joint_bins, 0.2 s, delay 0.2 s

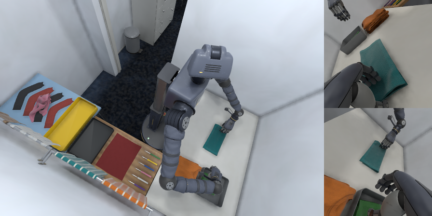R joints 35 55 -52 88 91 -60 -70, 488 -284 962, 7 -9 -99, 11 99 -8, 49, tips 15 15 124, 21 79 125, 4 78 125, -12 79 122, -28 81 109. L joints 35 28 -57 52 97 -57 -95, 495 176 809, 0 -6 -100, 0 100 -6, 48, tips 15 -15 125, 21 -78 126, 4 -78 126, -12 -79 122, -27 -81 109. Torso joints 890. Base. Camera 48 -497 2085, -10 38 -92, 85 51 12

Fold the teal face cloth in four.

128 128 128 128 128 128 128 130 128 128 128 128 128 128 128 128 128 128 128 128 128 128 128 128 125 131 119 132 125 118 128 128 128 128 128 128 128 128 128 128 128 128 128 128 128 128 128 128 128 128
